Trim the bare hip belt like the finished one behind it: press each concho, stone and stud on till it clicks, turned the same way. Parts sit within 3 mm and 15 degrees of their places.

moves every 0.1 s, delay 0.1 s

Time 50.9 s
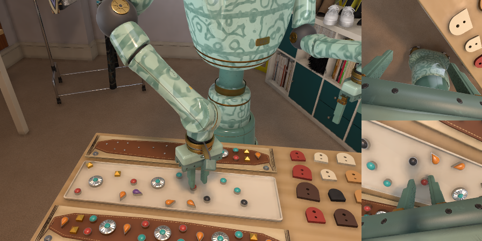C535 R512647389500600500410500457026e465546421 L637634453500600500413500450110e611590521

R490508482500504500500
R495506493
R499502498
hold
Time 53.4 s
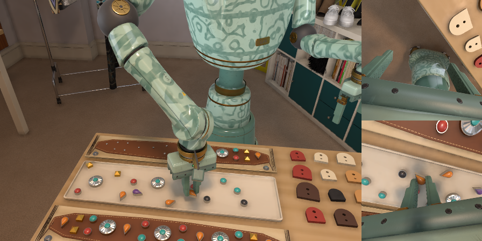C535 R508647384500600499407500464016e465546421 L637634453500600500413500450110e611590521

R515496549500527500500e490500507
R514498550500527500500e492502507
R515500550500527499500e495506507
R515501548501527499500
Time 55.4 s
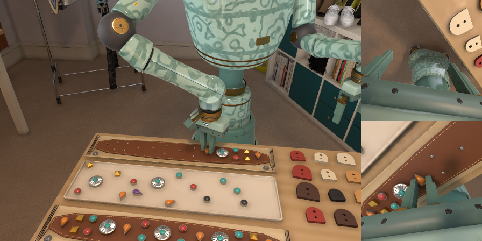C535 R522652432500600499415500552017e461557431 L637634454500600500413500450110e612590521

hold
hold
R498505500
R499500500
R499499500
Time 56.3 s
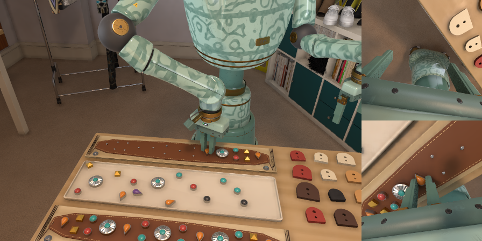C535 R522653432500600500415500552017e461557431 L637634454500600500413500450110e612590521

R500499500500500500503
R500500500500500500496
hold
R501499501
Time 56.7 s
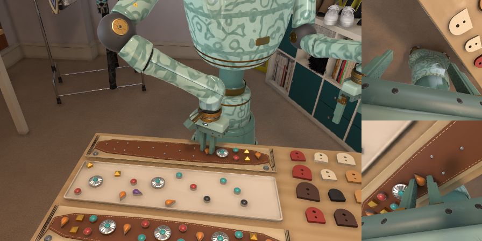C535 R522653432500600500415500552023e461557431 L637634453500600500413500450110e612590521

R501492501
R500485499500500500504
R497486492500498500500
R494490483500494500500
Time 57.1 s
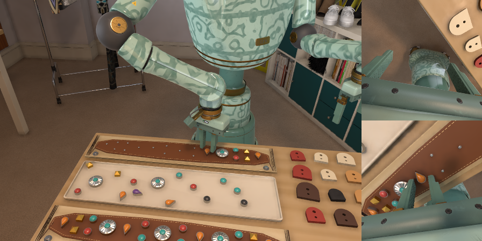C535 R522649432500600500415500552027e460555430 L637634453500600500413500450110e612590521

R490493471500490500500
R487496459500486501500
R485498454500484501500e501485490
R484499455500484500500
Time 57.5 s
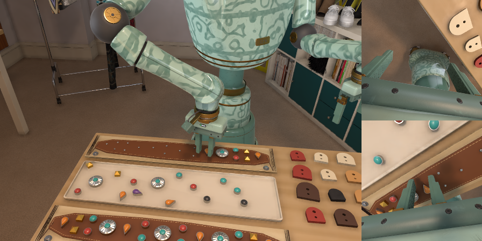C535 R518646419500600500408500539027e459550428 L637634454500600500413500450110e612590521

R484501455500485500500
R486503460500486500500
R491506470500489500500
R494508482499493500500
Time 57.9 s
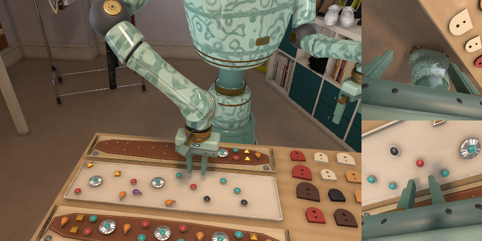C535 R512647400500600500402500517027e460546424 L637634453500600500413500450110e612590521

R497506492499497500500
hold
hold
R500499500
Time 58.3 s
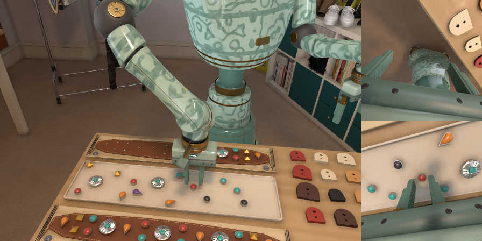C535 R510649395500600500401500511027e462548424 L637634454500600500413500450110e612590521

R500500500
R500504500
R500508501
R499511501
R499511501
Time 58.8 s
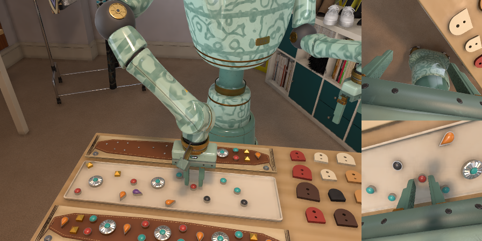C535 R510650395500600500401500511027e463549424 L637634453500600500413500450110e612590521

R500506501
hold
R500500500
R500500500500500500473
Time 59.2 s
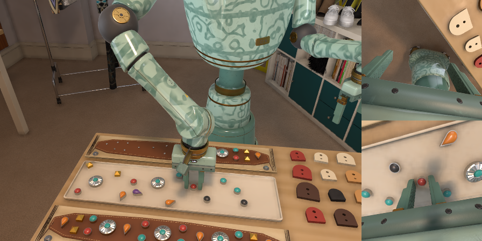C535 R510654395500600500401500511027e464550424 L637634453500600500413500450110e612590521

hold
hold
hold
R500498500
R500489500
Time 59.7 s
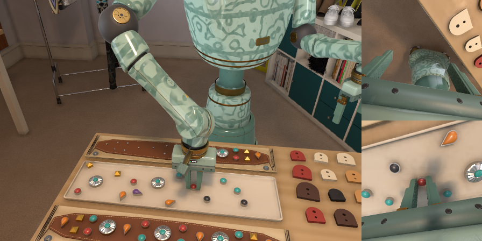C535 R510654395500600500401500511018e464551424 L637634453500600500413500450110e612590521

R500481501500499500500
R500480509500497500500
R501484519500495500500
R502489533500490500500
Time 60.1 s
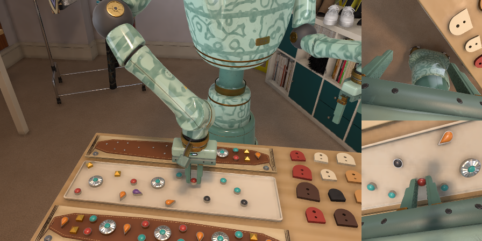C535 R510648396500600500400500509018e461547424 L637634453500600500413500450110e612590521

R503494545501486500500
R502498551501485500500
R502499551500485500500
R503501551500485500500
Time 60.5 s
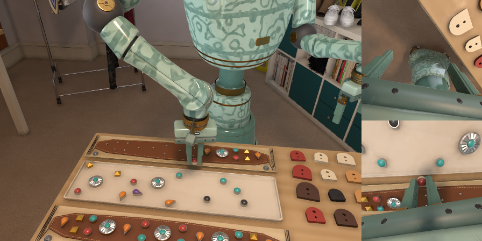C535 R511645414500600500400500491018e455544427 L637634454500600500413500450110e612590521

R503503547501486500500e499504503
R502505535501489500500e502505501
R501507521500493500500
R500509510
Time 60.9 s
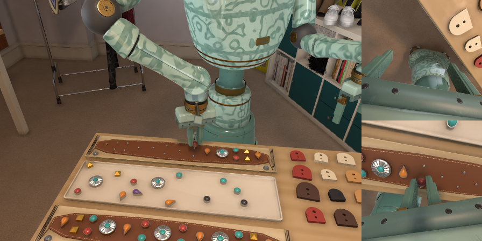C535 R511646433500600500404500471018e454546429 L637634454500600500413500450110e612590521

R500509503
R500505501
R500501500
hold
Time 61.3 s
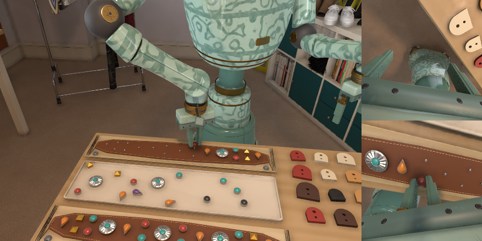C535 R511649436500600500405500468018e456549429 L637634453500600500413500450110e612590521

hold
R500503500
R500507500
R500510501
R499510501
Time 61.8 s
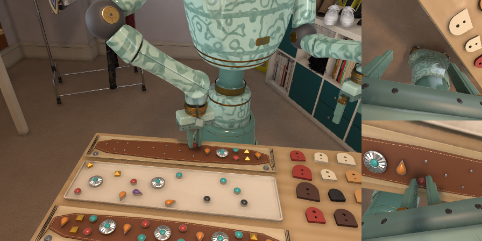C535 R511651436500600500405500468018e456549429 L637634453500600500413500450110e612590521

R499509501
R498510501
R498510501
R498510501
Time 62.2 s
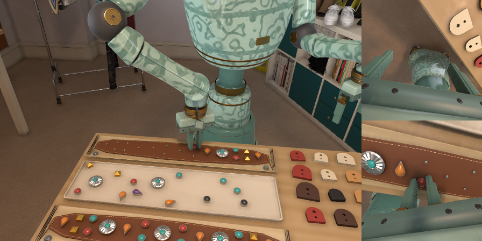C535 R511653436500600499405500468018e457550430 L637634454500600500413500450110e612590521

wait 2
R499504501
R500500500
R500499500
R500498500
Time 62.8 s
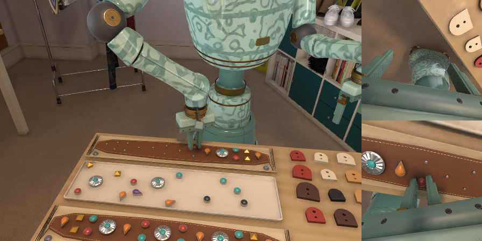C535 R511653436500600500405500468018e456551430 L637634453500600500413500450110e612590521

hold
hold
R500499500500500500510
R500500500500500500507
hold
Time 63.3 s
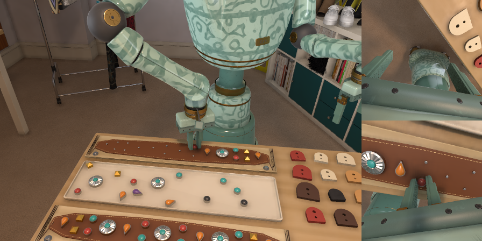C535 R511653436500600500405500468022e456550430 L637634453500600500413500450110e612590521

R500499501
R500492501
R501485499
R505486493500497500500
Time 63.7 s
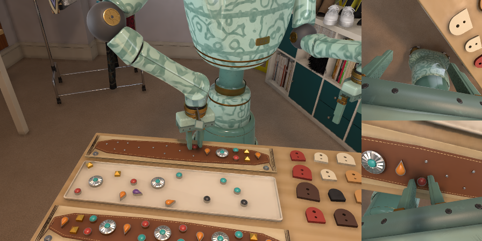C535 R511651436500600500405500468025e456550430 L637634453500600500413500450110e612590521

R510491485500494500503
R518494472500489500500
R525496461500485500500e523498481
R527497457500483501500
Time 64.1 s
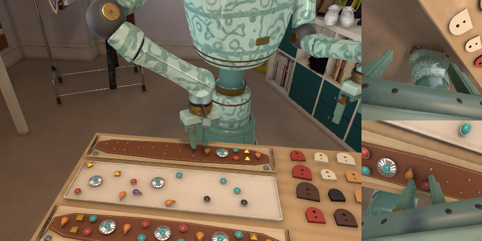C535 R516647429500600500409500459028e458548427 L637634454500600500413500450110e612590521

R527498457500483501500
R528500457500483500500
R528501457500483500500
R527502458500483500500
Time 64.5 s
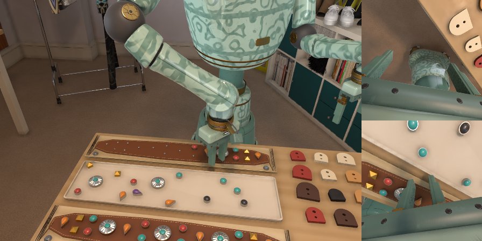C535 R528646410500600500422500437028e471548419 L637634453500600500413500450110e611590521

R524503462500484500500
R518505471499488500500
R511507483499493500500
R505505493
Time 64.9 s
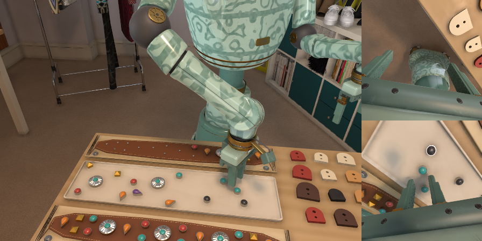C535 R539647395500600501437500422028e485550415 L637634453500600500413500450110e611590521

R501501498500499499500
hold
R499500501
hold
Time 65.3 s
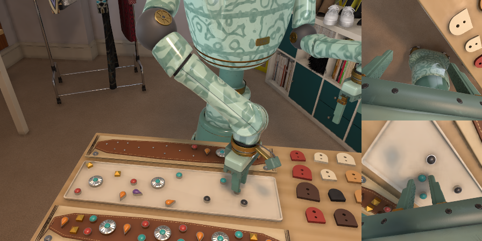C535 R541649392500600500440501420028e487551415 L637634453500600500413500450110e611590521

hold
hold
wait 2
R500504501
R499509501
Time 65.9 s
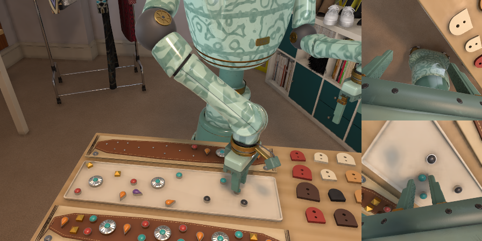C535 R541649392500600500440500420028e487551415 L637634453500600500413500450110e611590521

R499511501
R499510500
R500506500
hold
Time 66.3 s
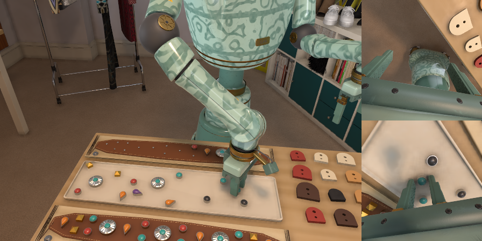C535 R540654392500600500440500420028e489553416 L637634453500600500413500450110e611590521

hold
R500500501499500501473
hold
hold
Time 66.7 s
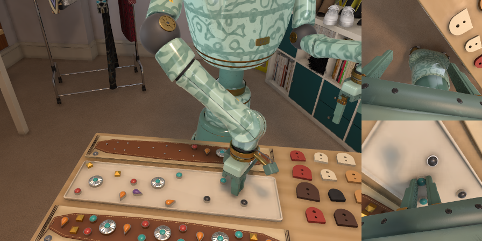C535 R540654392500600500440500420018e489554416 L637634453500600500413500450110e611590521

hold
R500498500
R500489500
R499481501
R495481505501497500500
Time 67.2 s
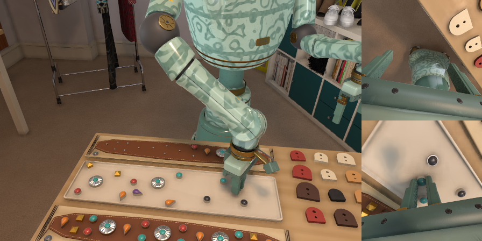C535 R540652392500600499440499420017e488552416 L637634453500600500413500450110e611590521

R490485512501494500500
R482490522500491500500
R475494530500487500500
R472496534500485500500
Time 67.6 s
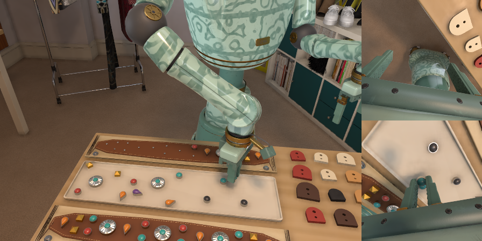C535 R536645398500600499448499415017e480547415 L637634453500600500413500450110e611590521

R471498535501485500500
R471499534501486500500
R472501534501486500500
R472502534500486500500e479492509
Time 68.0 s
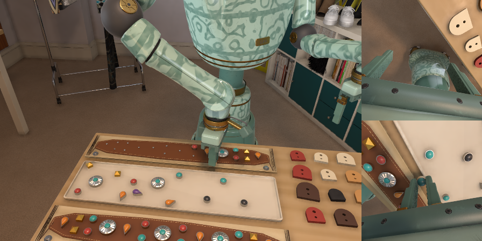C535 R523644412500600500468500405017e467543419 L637634453500600500413500450110e611590521

R474502531500487500500
R481504523500490500500
R488507515501494500500
R494509507
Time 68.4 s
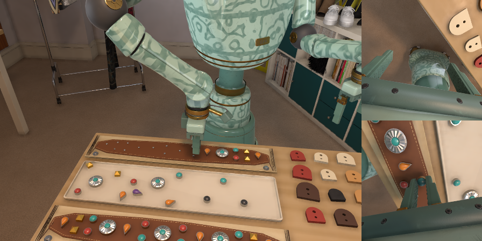C535 R512646425500600499486499401017e459541423 L637634454500600500413500450110e611590521

R498509502500499500500
hold
R501501500
hold
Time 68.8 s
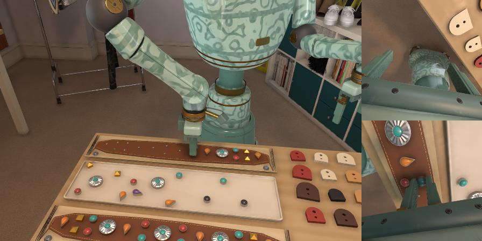C535 R510649427500600500489500401017e459543423 L637634453500600500413500450110e611590521

hold
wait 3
R500499499
hold
hold
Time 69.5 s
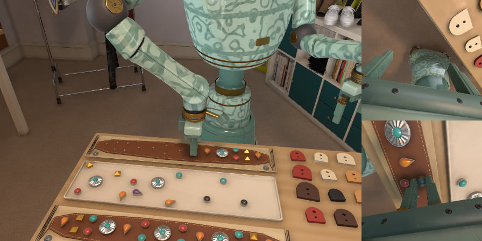C535 R510649426500600500489500401017e459543423 L637634453500600500413500450110e611590521

hold
R499504501
R498508501
R498510501
R498510501
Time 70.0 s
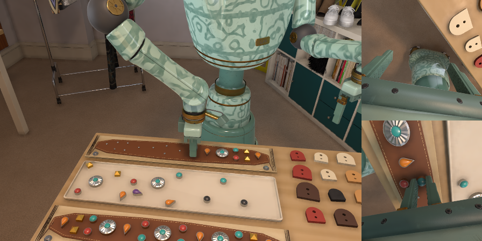C535 R510651427500600500489500401017e460544423 L637634453500600500413500450110e611590521

R498509502
R498511502
R498511502
R497511502
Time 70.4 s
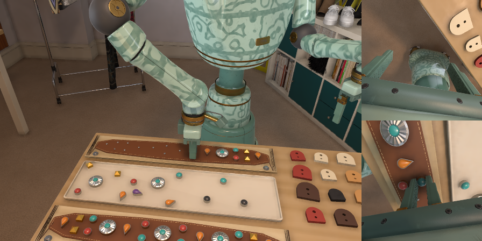C535 R510653426501600499489499401018e460545424 L637634454500600500413500450110e612590521

hold
hold
R498505501
R499500501
R500499501
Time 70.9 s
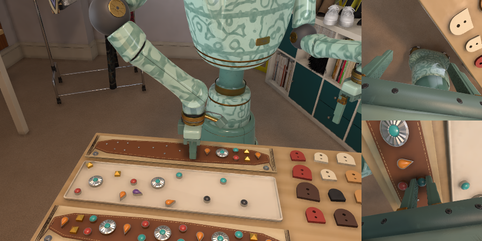C535 R510653426501600499489500401018e460545424 L637635454500600500413500450110e612590521

hold
hold
hold
R500498501500500501510
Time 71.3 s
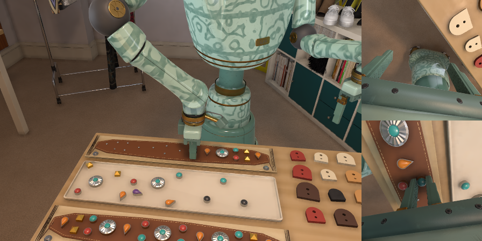C535 R510653426500600500489500401018e460545424 L637634453500600500413500450110e611590521

R500499500
hold
hold
R500498500
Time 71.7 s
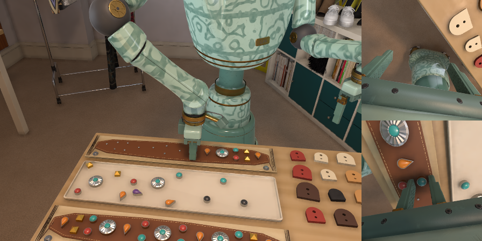C535 R510652427500600500489500401028e460545423 L637634454500600500413500450110e611590521

R500492500
R499487499500500500520
R495487495500498500500
R488490488500495500500
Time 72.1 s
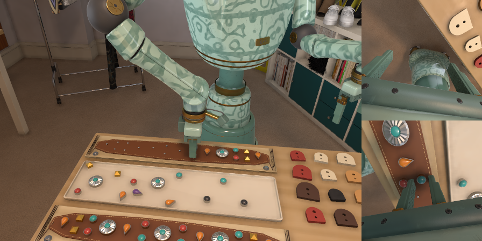C535 R510650426500600500489500401028e459543423 L637634453500600500413500450110e611590521

R479493478500490500500
R472496470500486500500
R468498468500484500500
R468499467500484500500
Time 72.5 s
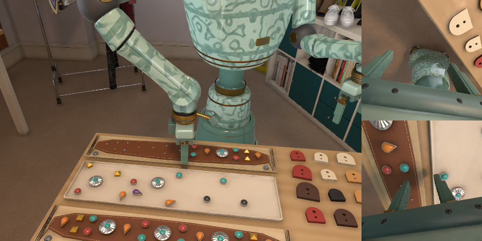C535 R502646417500600500503500400048e454537425 L637634453500600500413500450110e611590521

R469501467500485500500e497490499
R471504470500486501500
R478507477500489501500
R486509487500493500500
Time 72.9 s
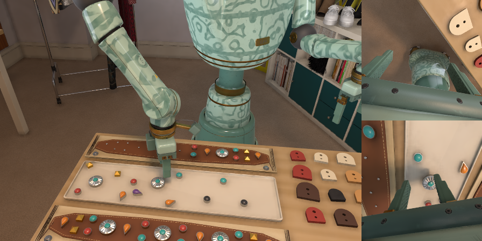C535 R488647402500600500526500403048e452533425 L637634453500600500413500450110e611590521

R494506494
hold
hold
hold
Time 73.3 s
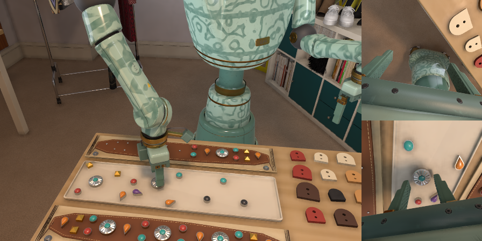C535 R485649399500600500532500405048e453534424 L637634453500600500413500450110e611590521

R500504501
R500508501
R501510501
R501511501
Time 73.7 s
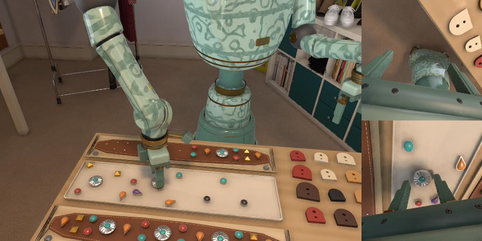C535 R485651399500600500531500405048e454535424 L637634453500600500413500450110e611590521

hold
R500502500
hold
R500500501500500500460
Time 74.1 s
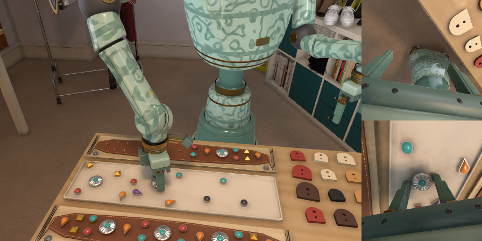C535 R485654399500600500531500405048e456537423 L637634453500600500413500450110e611590521

R500499501500500500460
R500499501500500500461
hold
R500494500
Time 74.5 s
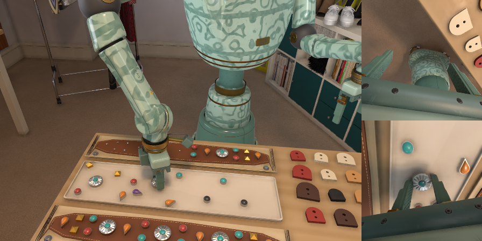C535 R485654399500600500531500405038e456537423 L637634453500600500413500450110e611590521

R500485500
R501480503500498500500
R504481510500496500500
R510486521500493500500
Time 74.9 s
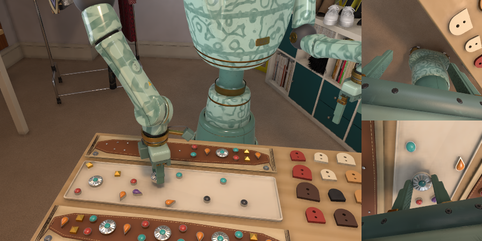C535 R485648400500600499534499406038e453534425 L637634453500600500413500450110e611590521

R515492533501488500500
R518495539501485500500
R519498542500485500500
R519500542500485500500
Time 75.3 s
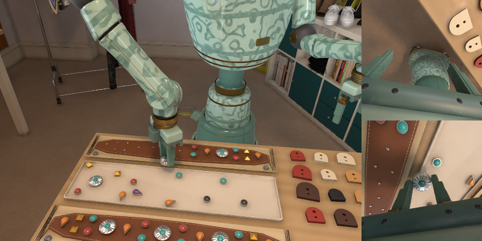C535 R491645412500600500548500412038e450532427 L637634453500600500413500450110e611590521

R518502540500485500500
R515504534500487500500e509508495
R511506523501492500500
R506508513501496500500
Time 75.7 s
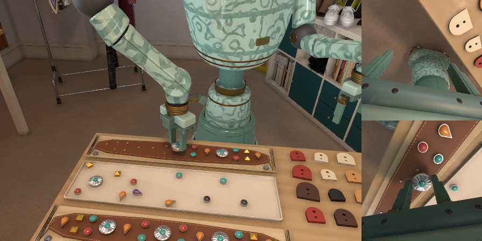C535 R498646431500600499567500426038e452535426 L637634453500600500413500450110e612590521

R501509505
R500507501
hold
hold
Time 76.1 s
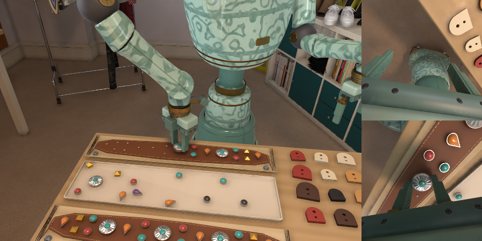C535 R499649433499600500568500427038e454538425 L637634453500600500413500450110e612590521

hold
R500503500
R501507500
R501510500
R499510500
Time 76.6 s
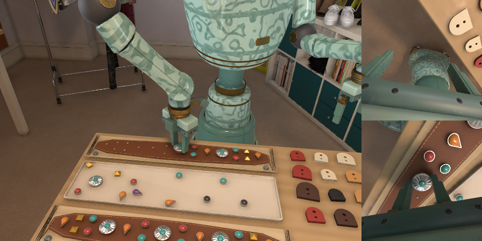C535 R500651433500600500569500427038e455539425 L637634453500600500413500450110e612590521

R499508501
R499510501
hold
hold
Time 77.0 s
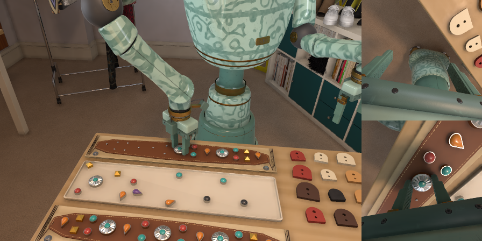C535 R500653433499600499569500427039e456541425 L637634454500600500413500450110e612590521

hold
R499503500
R500499500
R500498500
